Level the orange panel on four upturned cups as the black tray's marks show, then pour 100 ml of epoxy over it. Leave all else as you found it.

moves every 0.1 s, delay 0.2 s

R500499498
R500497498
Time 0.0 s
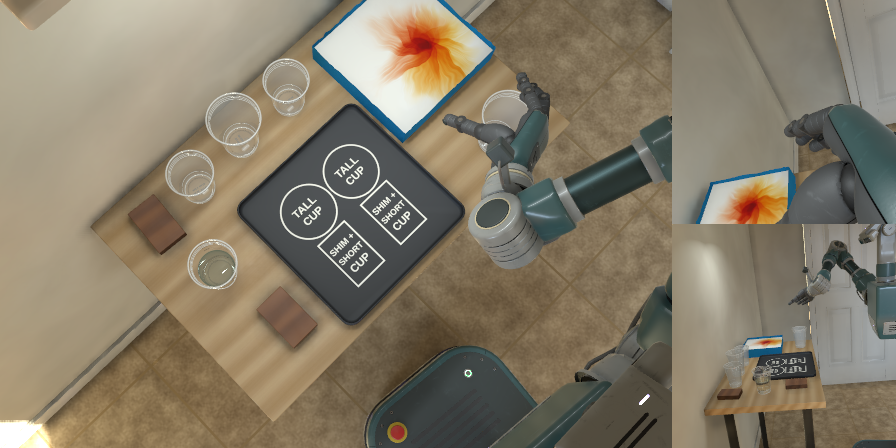C577 R558733346458552575587500549096t515488623i521606624m504606625r487607622l472604602e623675320

R500492498e501494501
R499485499e500486501
R499479499e501480500
R500474498e504478498
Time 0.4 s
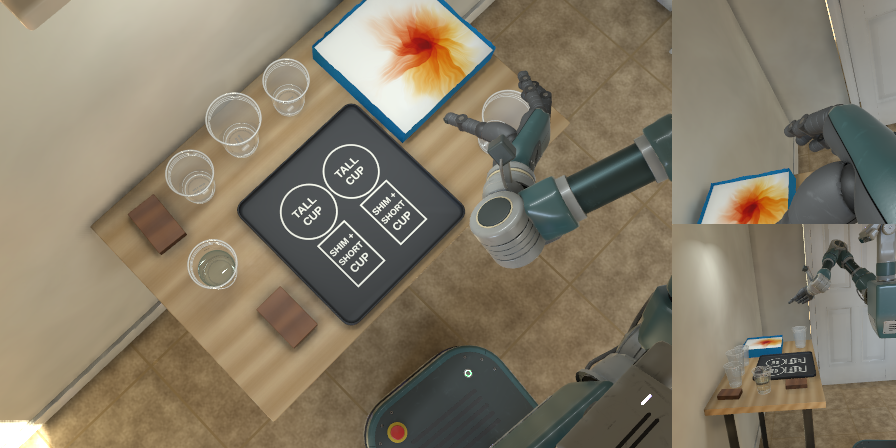C577 R558729346458552575587500549096t515488623i521606624m504606625r487607622l472604602e624672320

R500473498e504478499
R500475498e502479500
R500478499e501479501
R500478499e501479501
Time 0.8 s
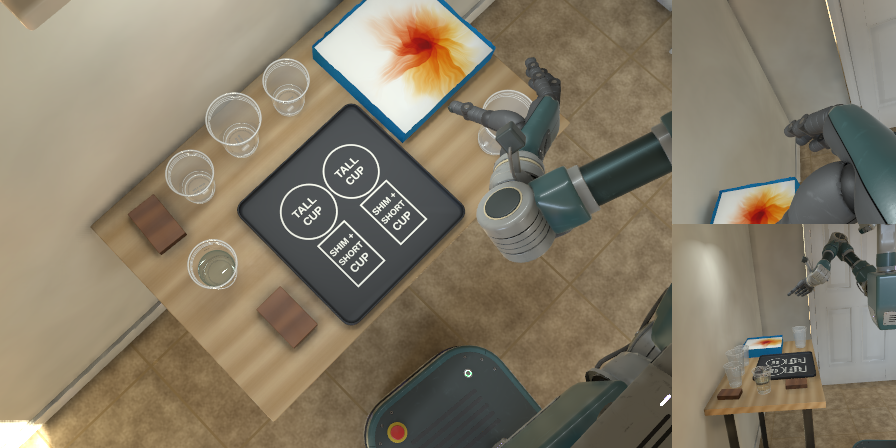C577 R558717346458552574587500549096t515488623i521606624m504606625r487607622l472604602e624663319

R500477498e501479500
R499479498e501480501
R499479498e501480500
R500480498e501481501
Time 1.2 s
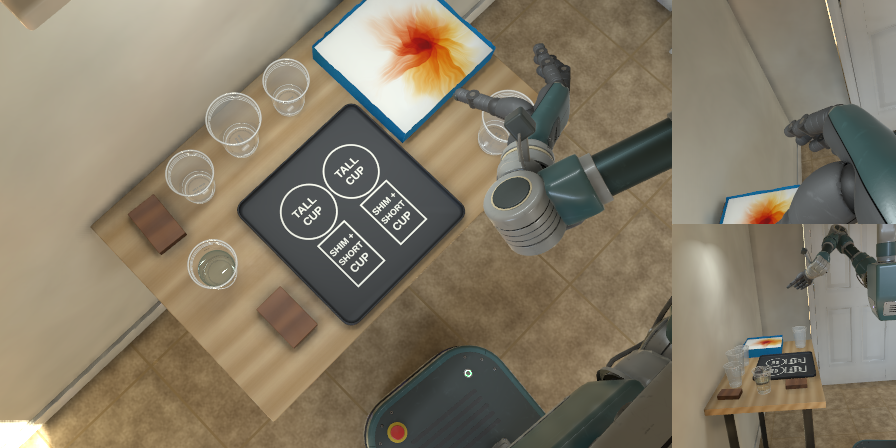C577 R558709346458552574587500549096t515488623i521606624m504606625r487607622l472604602e624653319

R500480498e501481501
R500484498e499482503
R500491499e498489503
hold
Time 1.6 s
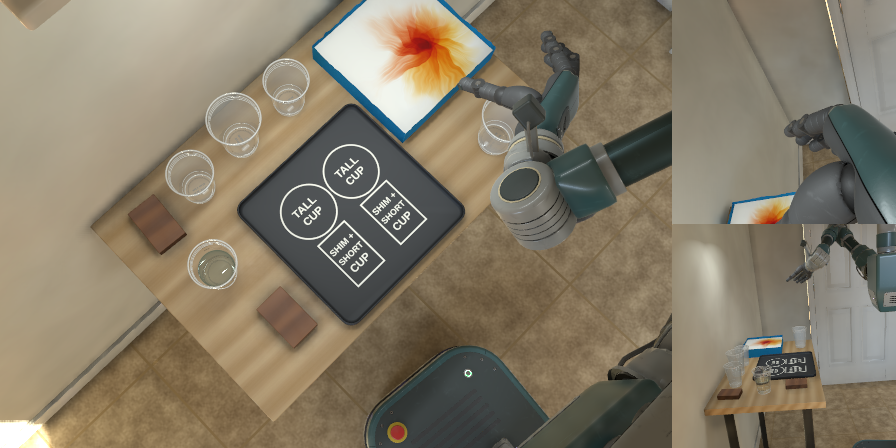C577 R558702346458552574587500549096t515488623i521606624m504606625r487607622l472604602e624645319

R499500498
hold
hold
hold
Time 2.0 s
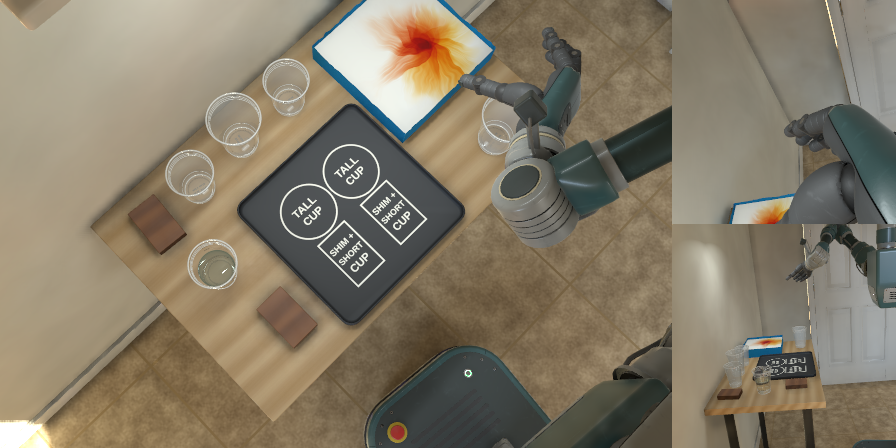C577 R558701346458552574587500549096t515488623i521606624m504606625r487607622l472604602e623644320

B504504500
B513513500
B524524500
B532533500
B535536501
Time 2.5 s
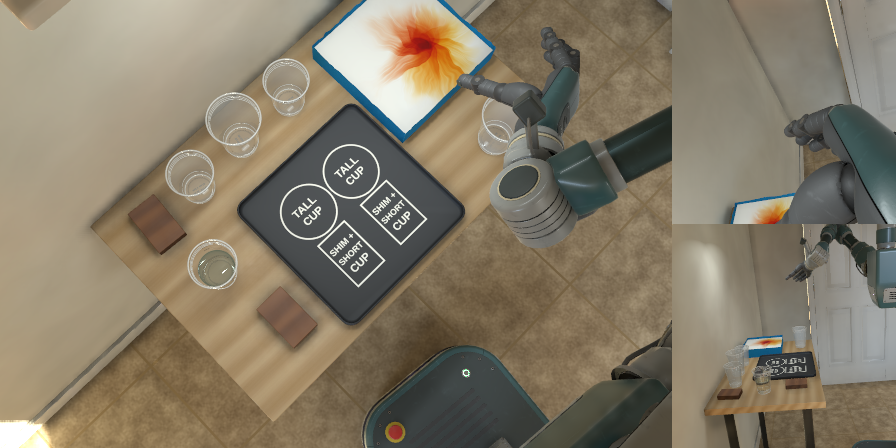C577 R553701346458552575587501549096t515488623i521606624m504606625r487607622l472604602e616643320

B532532501
B523523500
B510510499
hold
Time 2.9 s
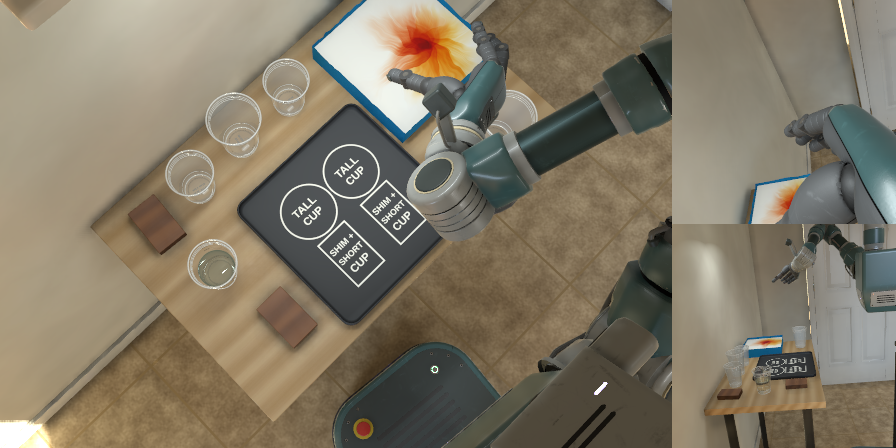C577 R532701348458552574587500549096t515488623i521606624m504606625r487607622l472604602e597644323

hold
hold
hold
hold
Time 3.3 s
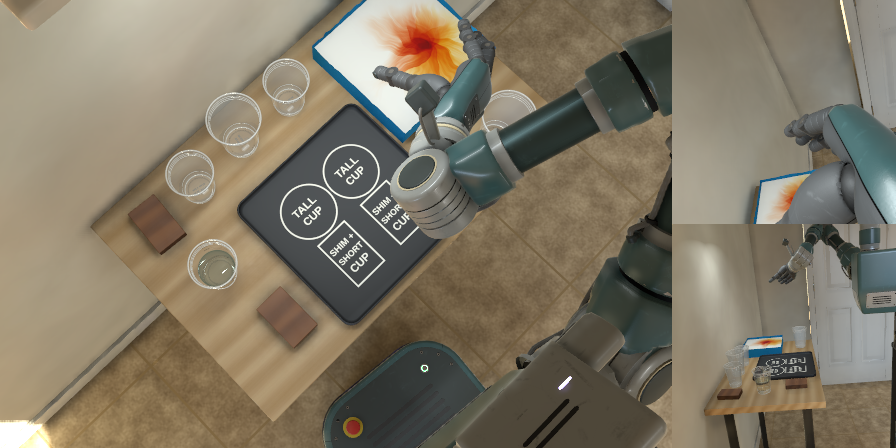C577 R534701348458552575587501549096t515488623i521606624m504606625r487607622l472604602e598644322

hold
hold
hold
hold
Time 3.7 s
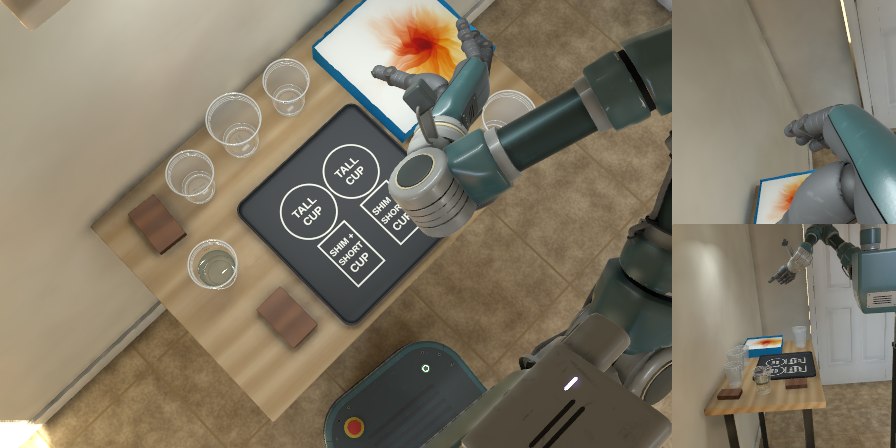C577 R532701348458552574587500549096t515488623i521606624m504606625r487607622l472604602e597644322

hold
hold
R502501500499501501500
R508505503496504503500e511503500
R515509507493507505500e517504499
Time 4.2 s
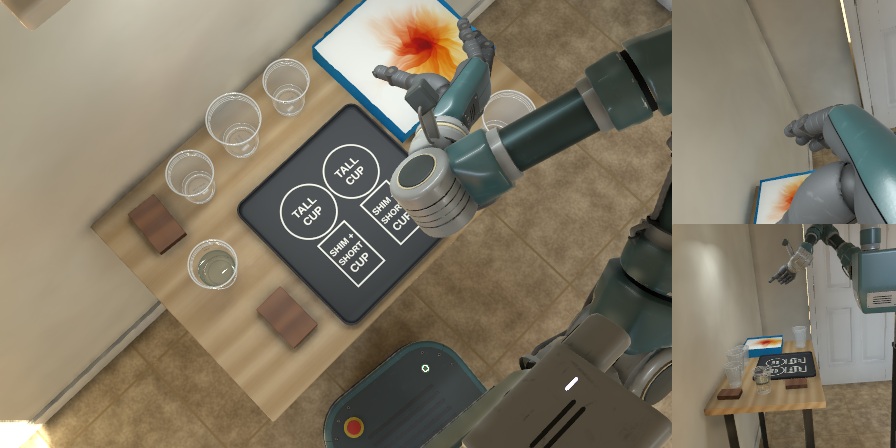C577 R532701348458552574587500549096t515488623i521606624m504606625r487607622l472604602e598644323

R520513509490510508500e524507498
R524518510487512511500e530511498
R527523509483515514500e535514497
R529528508481517517500e539518496
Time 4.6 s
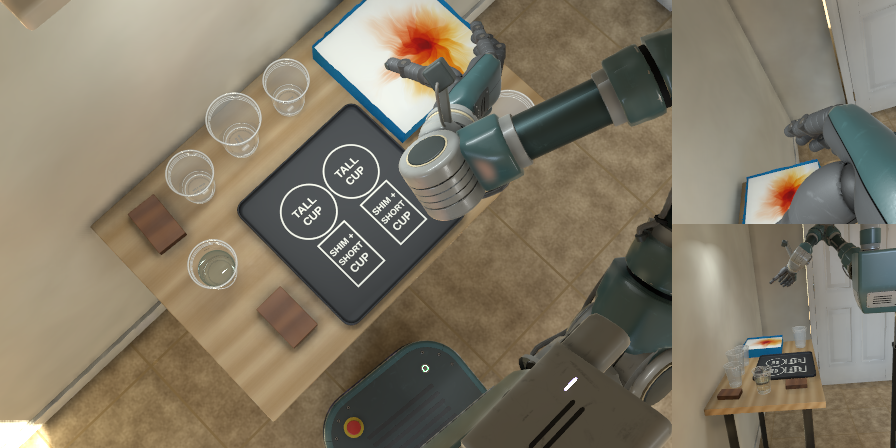C577 R540707353462558572592517535096t515488623i521606624m504606625r487607622l472604602e607646322

R528533505478519521500e542524495
R525537501476521525500e544530494
R519539496474523528500e543535493
R510540491472525531500e541542493
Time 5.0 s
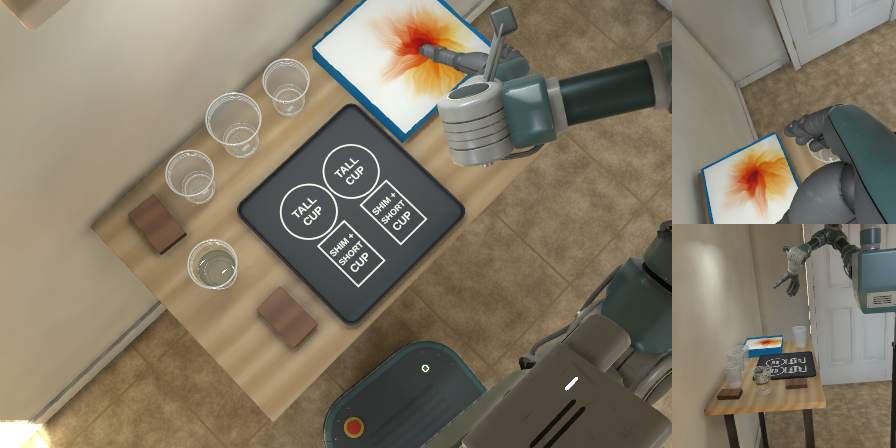C577 R551720355462567563589546505096t515488623i521606624m504606625r487607622l472604602e624656320

R500540488471526534500e538548493
R490537486470526535500e534554493
R480533485469526536500e529560493
R471527486468526536500e521562494
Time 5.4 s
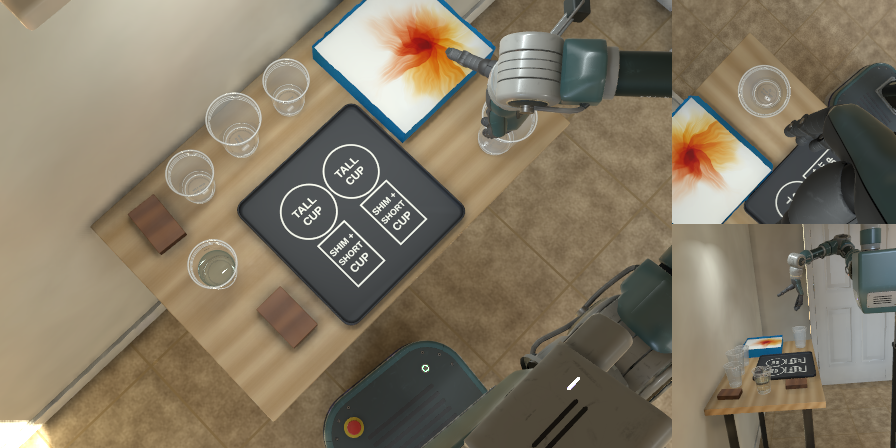C577 R553739351448570549544572446096t515488623i521606624m504606625r487607622l472604602e640674317

R464522487468525535500e514564495
R459517489468524533500
R456512491467523531500e497564498
R453508493467521528500e490558500
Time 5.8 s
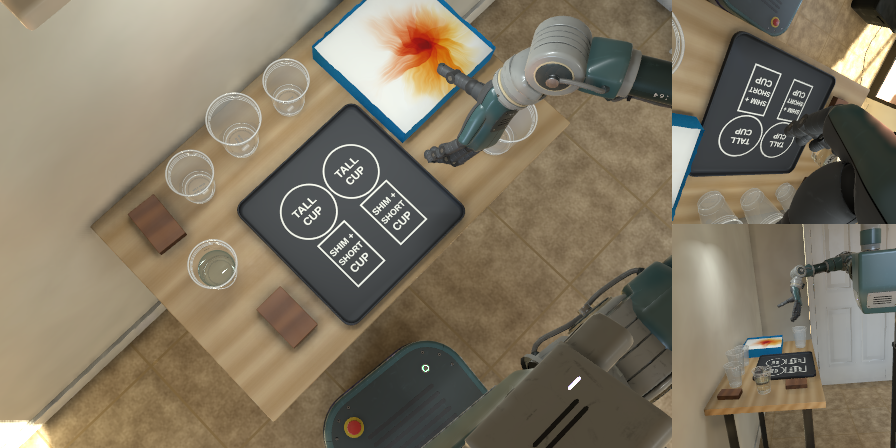C577 R540748345433561542491549413096t515488623i521606624m504606625r487607622l472604602e646700315

R455507494468519524500e486550500
R457505494470516521500e483546500
R460504494472514517500e481540501
R463504494475512514500e480535501
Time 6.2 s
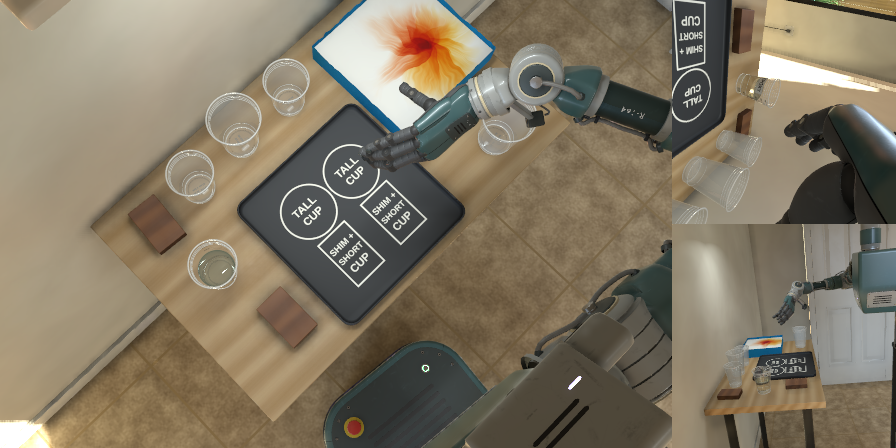C577 R518751342422551535453487413096t515488623i521606624m504606625r487607622l472604602e640723315

R467504494479509511500e480529501
R472503494482506508500e482524500
R477502494485505506500e485519500
R484502495489504504500e489514499
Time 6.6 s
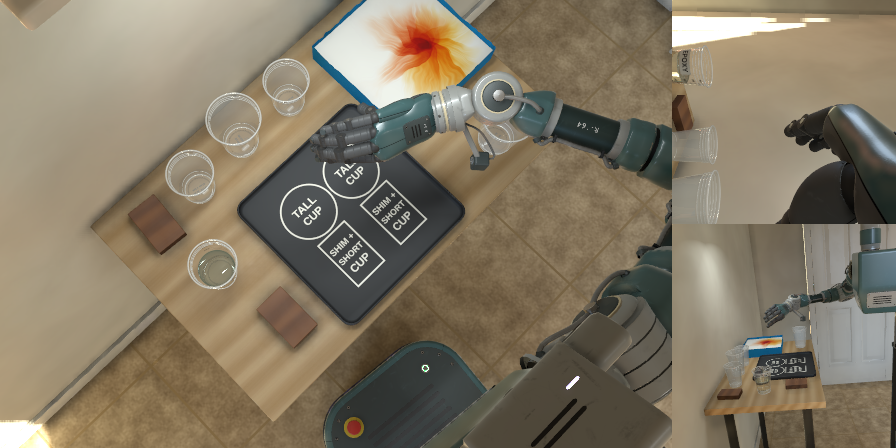C577 R505753340418549530447455428096t515488623i521606624m504606625r487607622l472604602e631736316

R490501496494502503500e494508499
Re498504499
hold
hold
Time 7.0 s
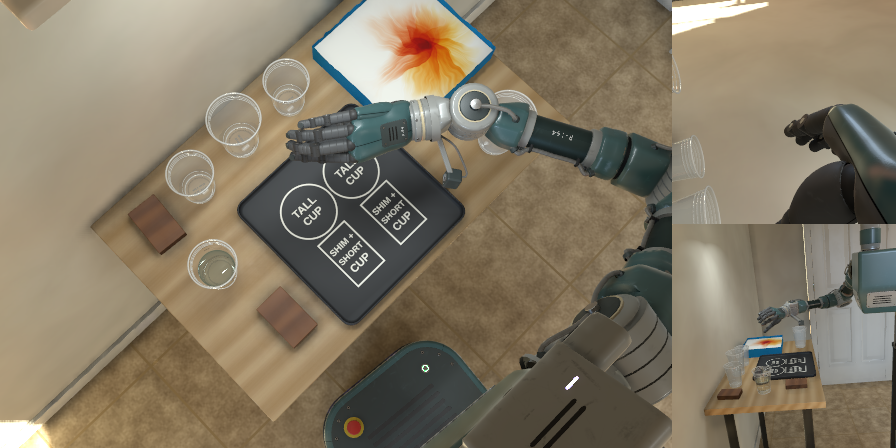C577 R499754339417549527447442438096t515488623i521606624m504606625r487607622l472604602e628739316

hold
hold
hold
R500499498
R499499497
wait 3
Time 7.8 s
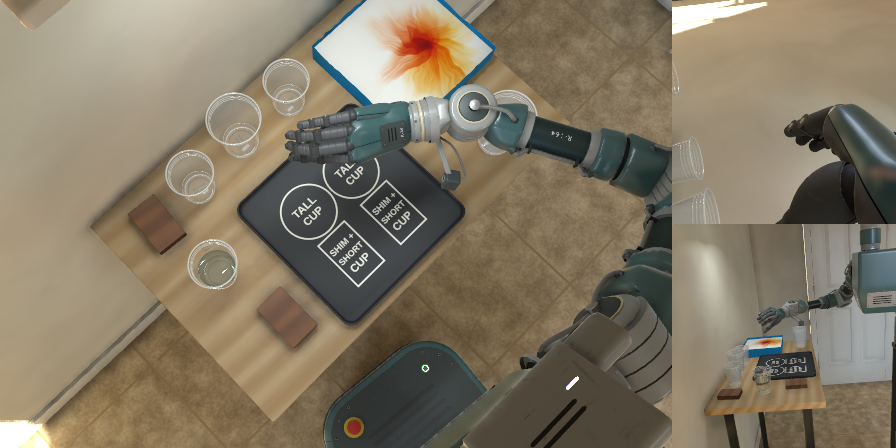C577 R499754338417549527447443438096t515488623i521606624m504606625r487607622l472604602e628739316

R498504490504504501500t500504501i500496501m500496500r500496500l500497502
R496511480508509501500t500510501i500490501m500490500r500490500l500493504
R493521465513514501500t500507502i500496501m500496500r500494500l500496502
R490527454517518501500t500520503i500490502m500494500r500494500l500495502
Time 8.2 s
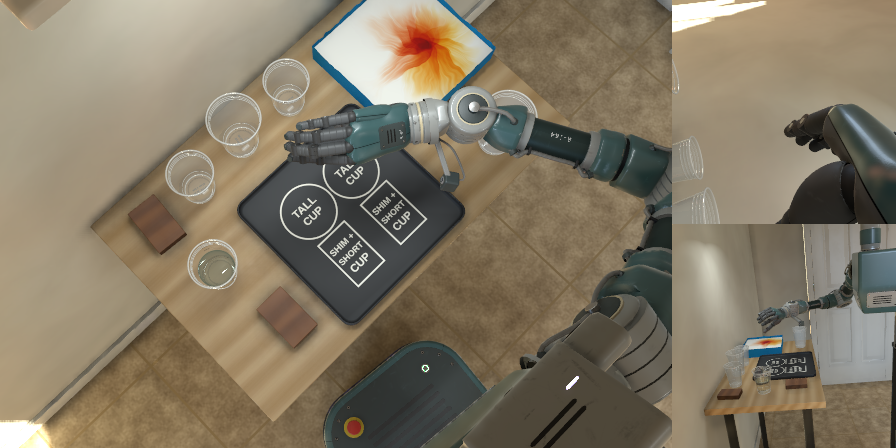C577 R498755336418547532445444438096t515490624i521603625m504604625r488604622l472603603e629741314

R488531445518518498500t500503500i500497500l500498501e492520489
R489532442516516494500t500507500i500496500m500497500r500497500
R490534442513511491500t501521499i500489500m500493500
R491533442509505489500t500496499i500501499m500499500
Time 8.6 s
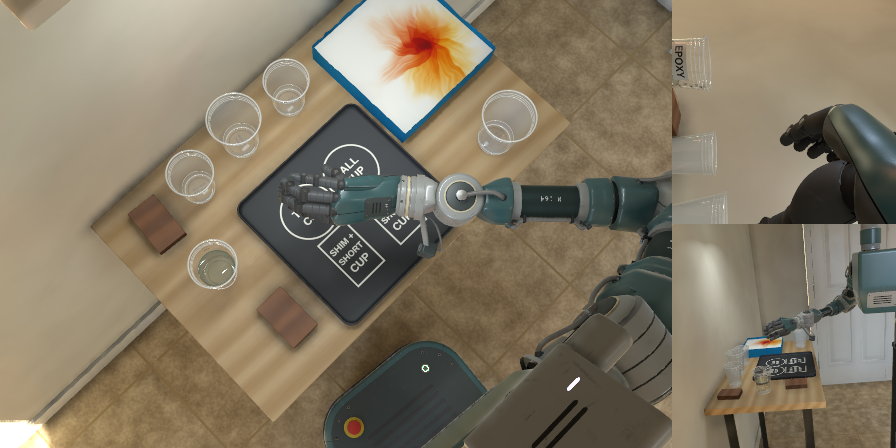C577 R494766318429537560429459442076t515504626i521593626m504596625r488596622l472595607e626749310

R492532442505500486500t500506499i500496500m500495500
R493531443501496484500t500484498i500507499m500502500
R493529446498492483500t500490499
R494525451497490484500
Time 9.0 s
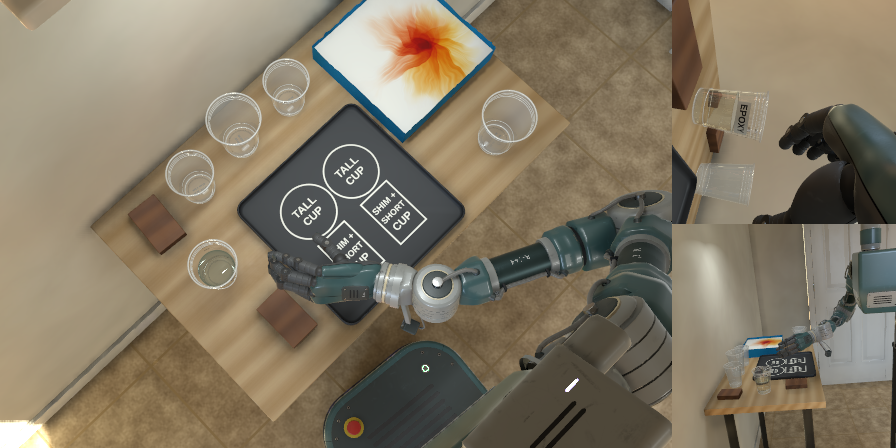C577 R491780294440540569421478443066t515510625i521590626m504592625r488596622l472597606e614760305

R496518463497491487500e476504507
R498512475497494491500e482501507
R499506487498497495500
hold
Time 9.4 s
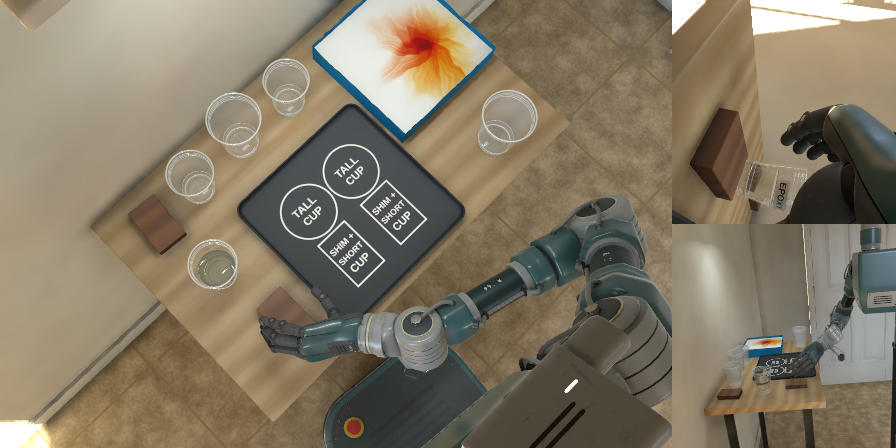C577 R489790274442556559425493434081t515499625i521595625m504595625r488596622l472597606e604763307

hold
hold
hold
hold
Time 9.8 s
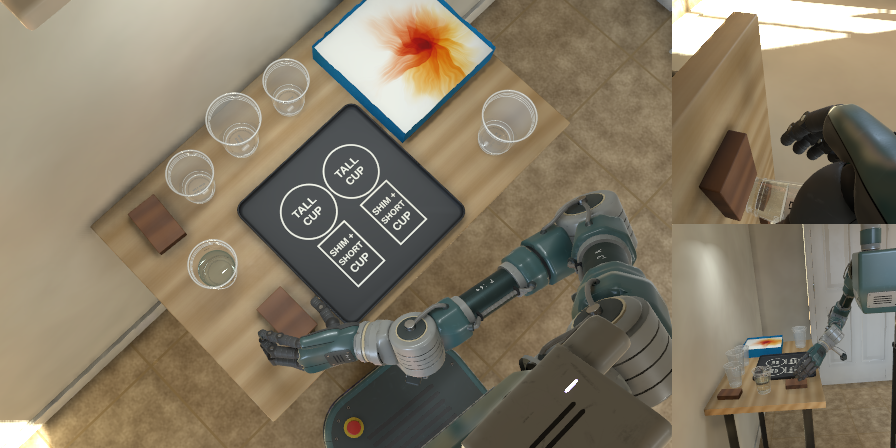C577 R489791273442557558426494433081t515499625i521595625m504595625r488596622l472597606e603763307

hold
R499500500
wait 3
R498506500500499500500t500504500i500495500m500495500r500495500l500496502
R496512501
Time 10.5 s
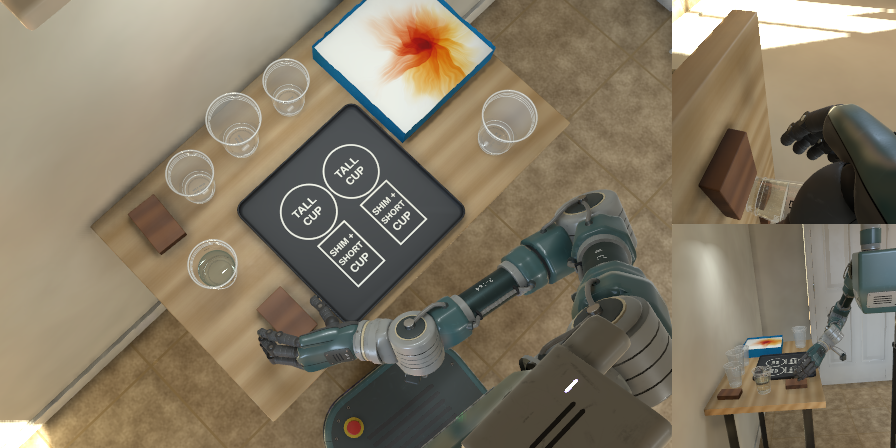C577 R489791274442557558426494433081t515499625i521595625m504595625r488596622l472597606e603763307

R495517503499499500500
R494519504t500503500i500498500
R495518504500499500500t500514500i500493500m500496500
R496514502t499500500i500499500m500499500
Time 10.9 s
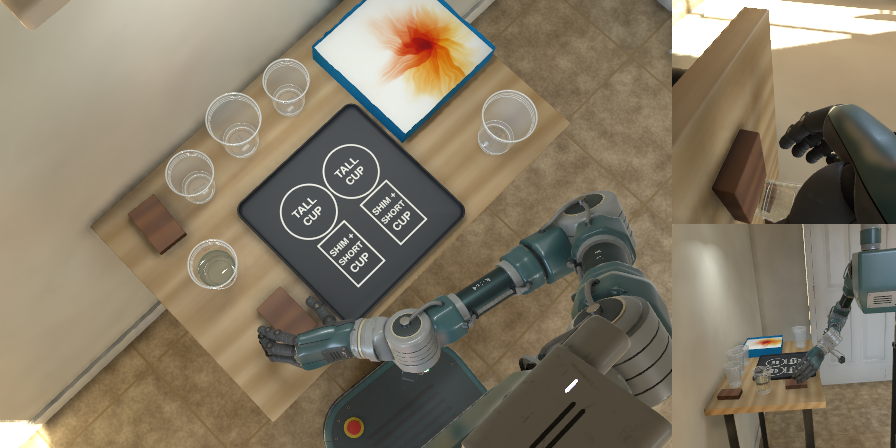C577 R487797275442558557427493432072t515503625i521590625m504590625r488591622l472593608e603764307

R498508500t500497500i500502500m500501500
hold
hold
hold
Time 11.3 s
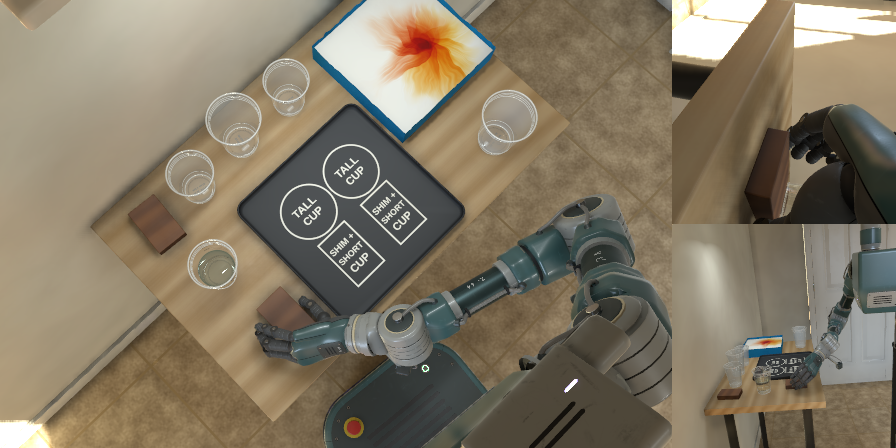C577 R486802276441558557427493432069t515505625i521589626m504589625r488591622l472593608e602765306

Rt500500499i500498500m500497500r500497500l501495501
Rt500503500i500495500m500495500r500495500l501493501
Rm500495500r500495500l500493501
Rt500505500i500495500m500495500r500495500l500495500
Ri500495500m500495500r500495500l500495500
Ri500495500m500495500r500495500l500496500
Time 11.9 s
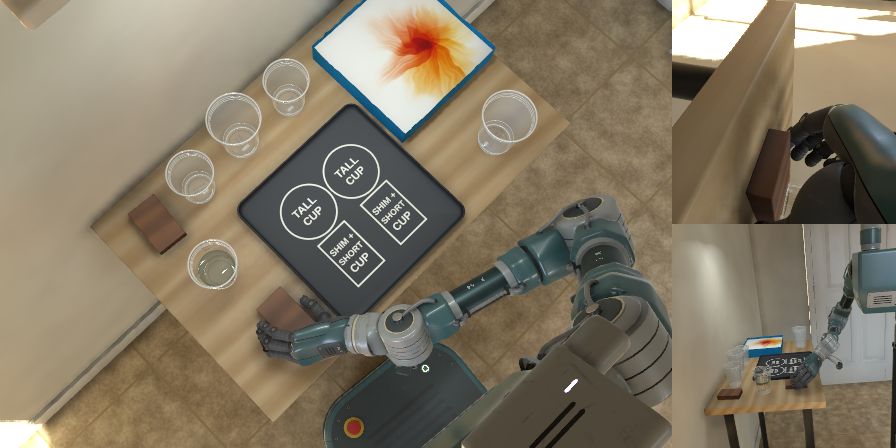C577 R486801276441558557427493432063t515506625i521585625m504585625r488586622l473585609e602765306

Rt500504500i500495500m500495500r500495500l500495500
Rt500504500i500495500m500495500r500495500l500495500
R500500499t499500500i500495500m500495500r500495500l500496500
Rt500504500i500498500m500499500r500495500
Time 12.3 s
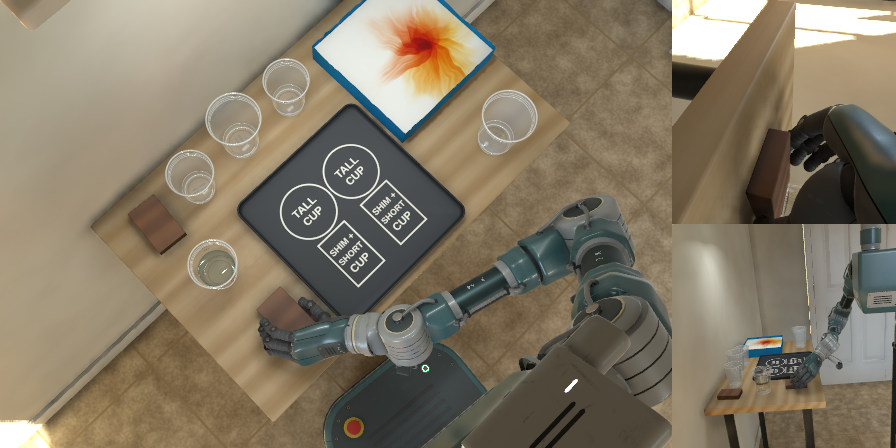C577 R486801276441558557427493432054t515510625i521579626m504579625r488579622l473578609e602765306

Rt501512499i500496499m500499499
Rt501520498i500494499m500498499
R500498499i500492499m500496499
R500490499t501518498i500488499m500493499r500497500l500498500
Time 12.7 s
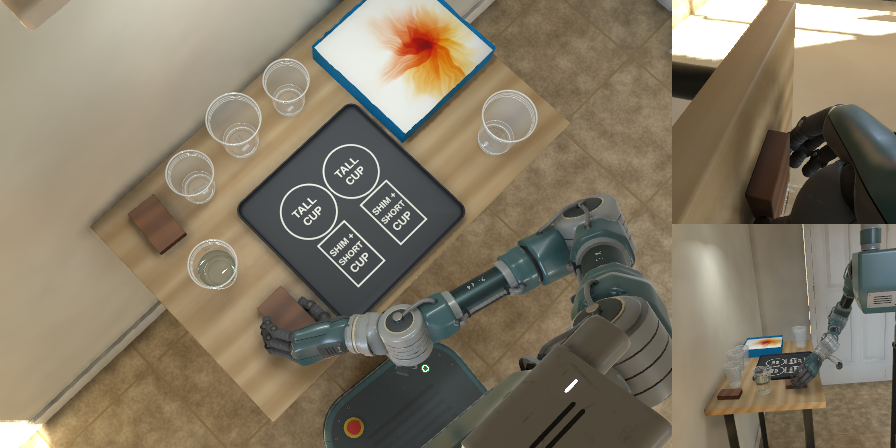C577 R486801276441558557427493432051t515512624i521579625m504578625r488574622l473576609e602764306

R500480499i499486498l500497500
R503467502499499501500
R509460508497499503500
R521468521493498505500
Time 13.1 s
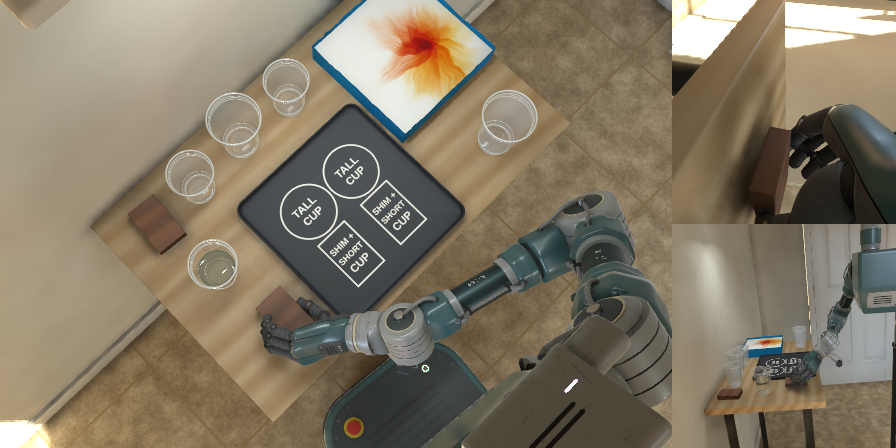C577 R486794277441558556428492431049t515513625i521579626m504577625r488571622l473573609e602762309

R533482532490497507500
R540497538490497508500
R542507540492496507500
R541512541497497503500
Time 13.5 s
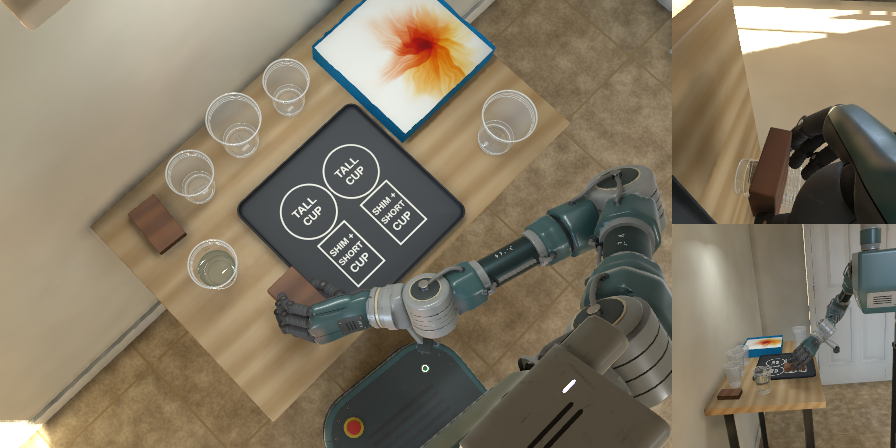C577 R498785289433558547432477431049t515513625i521579626m504577625r488571622l473573609e621747314

R540512542503499499500
R538509542509500495500
R537508542513501493500
R534510538512503493500
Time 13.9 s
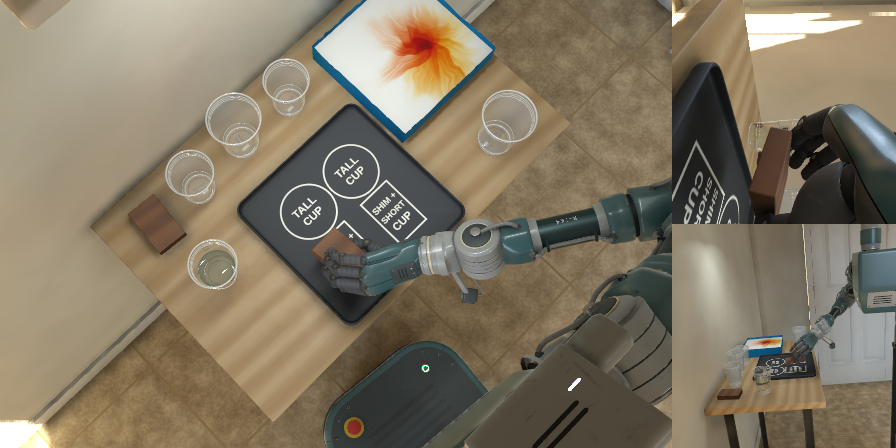C577 R516790307432558546434479428049t515513625i521579626m504577625r488571622l473573609e639734310

R531515530508505494500
R523515519504506496500
R514513510501506498500
R506507504
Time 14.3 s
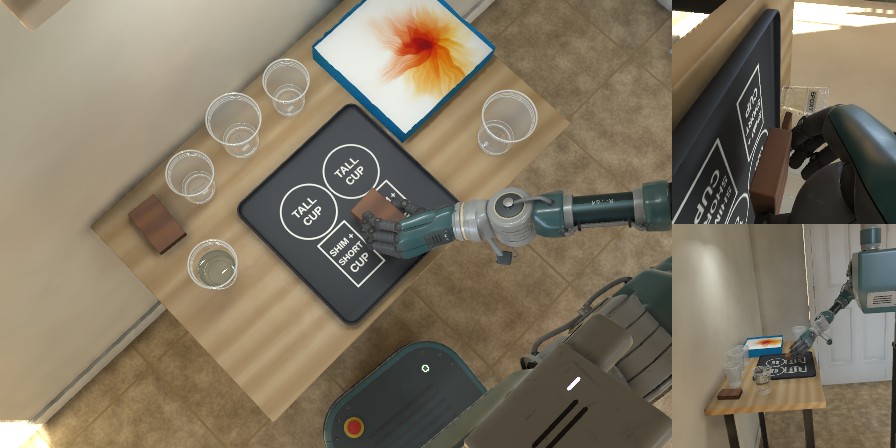C577 R529795321440557556428493431049t515513625i521579626m504577625r488571622l473573609e646729305

hold
R499500499
hold
hold
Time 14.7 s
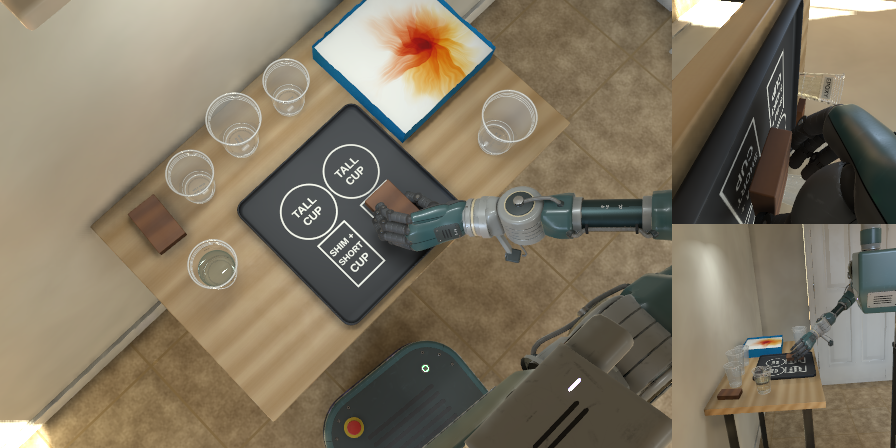C577 R531797322442557558426493433049t515513625i521579626m504577625r488571622l473573609e647730303

hold
R500504499
R500508499500500501500
R500510500
R500508500500499501500
R499505499
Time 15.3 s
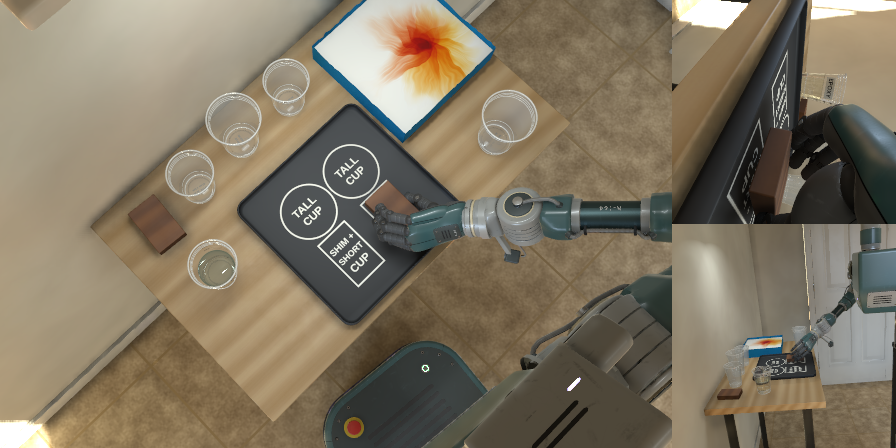C577 R531800322441557558426493433049t515513625i521579626m504577625r488571622l473573609e647733301

hold
hold
Rt500509499i500494499m501497499
R499500500t501500500i501500500m501500500
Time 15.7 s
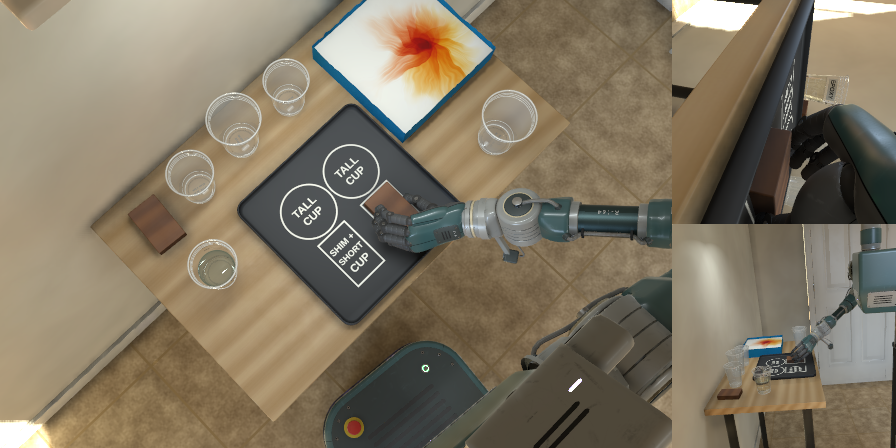C577 R531801322440556557427492432050t515513625i521579626m503577625r488571622l473573609e647735300

Rt500499500i500501500m500501500r500501500l500501500
R500497499t500499500i500502500m500502500r500502500l500502500
R501488498t500498500i499502500m500503500r500503500l500503500
R500477498500501501500t500497500i500502500m500504500r500504500l500504500
R496462498498505506500t500493500i500507500m500509500r500513500l500513500
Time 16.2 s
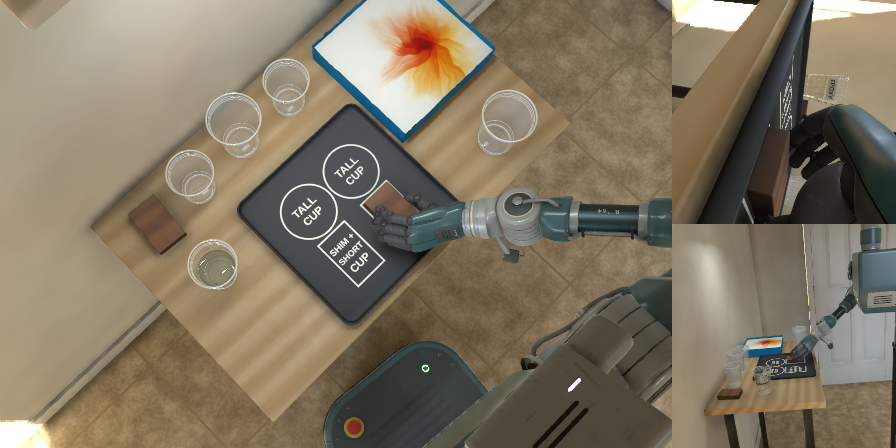C577 R531798322440556557427492432055t515510625i521582626m503579625r488573622l473575609e647733300

R489453498497510512500t500489500i500512500m500513500r500520500l500516499
R470460494496513513500t500490500i500511500m500513500r500517500l500513498
R451472490495515511500t500494500r500510500l500506498
R438482487494513507500m501503500l500504498
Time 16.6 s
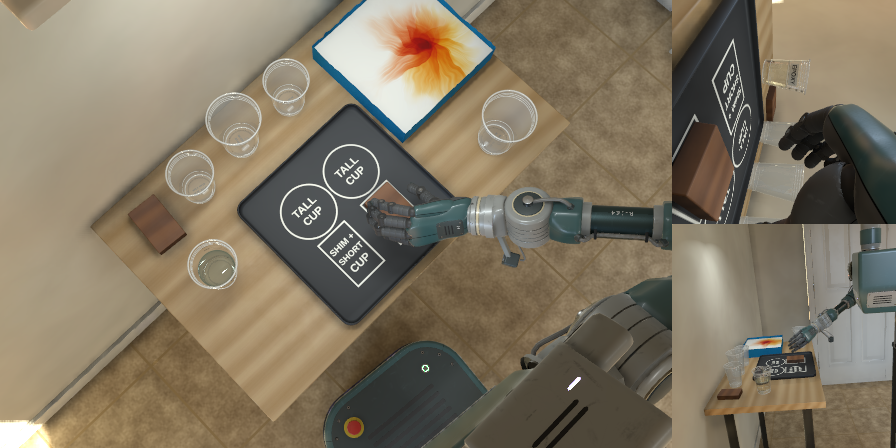C577 R523781321442551563420477445079t515499625i521594626m503593625r488593622l473592608e649734296

R436489483494511504500
R435493482494509502500l499505498
R435493480495507500500
R436493481495504498500
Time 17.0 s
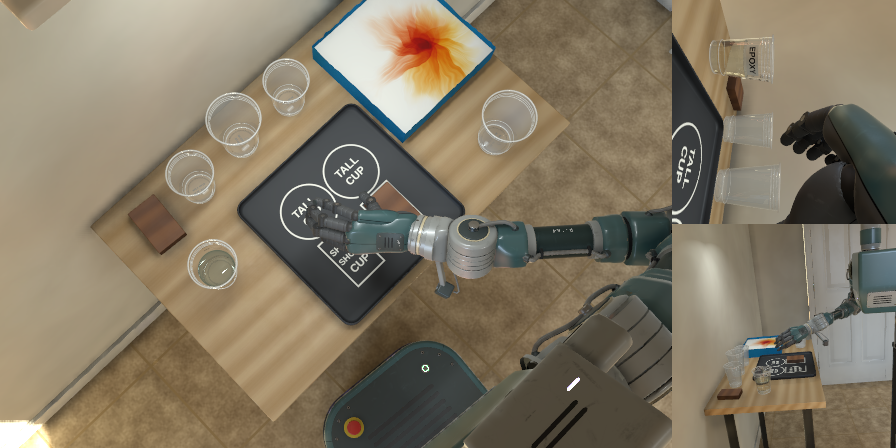C577 R496777315449554568414468460081t515498625i521594626m504595625r488595622l473593608e627755301

R437494483495501497500
R436494485496497495500
R436494486497493492500
R436495489498488489500
